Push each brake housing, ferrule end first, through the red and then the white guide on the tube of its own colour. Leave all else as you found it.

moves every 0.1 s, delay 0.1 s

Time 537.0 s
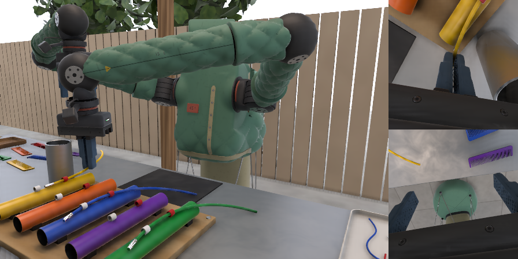C511 R413521469500600500411500546110e343486571 L439557415501600506401500516004e560482438

hold
R496500491498499498500
R491501480496497495500
R484502467494496492500
R480502458492495489500e499519488
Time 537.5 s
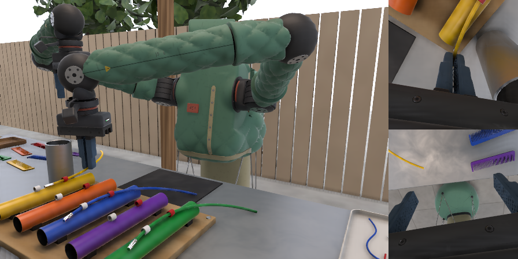C511 R411521463505600497410506543110e342490569 L439557415501600506401500516004e560482438

R478503453491494488500e500520486
R478502453491494488500e501521484
R478502452491495488500e503522481
R478502453491495488500e504522480
R480502458492495489500e506521477
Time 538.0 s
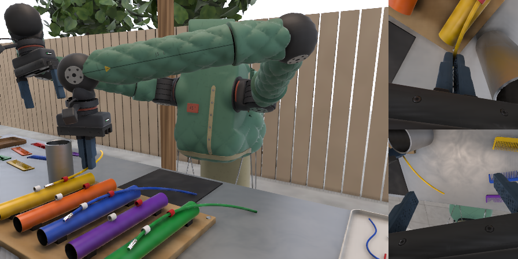C511 R399523439527595485410531532110e343500562 L439557415501600506401500516004e560482438

R483502463494496490500e507518478
R488501472495498492500
R492501481497498495500
R496500491498499498500
R500500497499500499500
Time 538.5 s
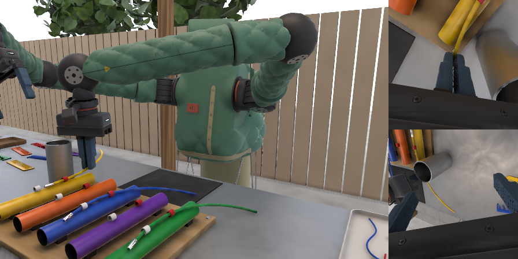C511 R392523423542589480414546523110e345506554 L439557415501600506401500516004e560482438

hold
hold
hold
hold
hold
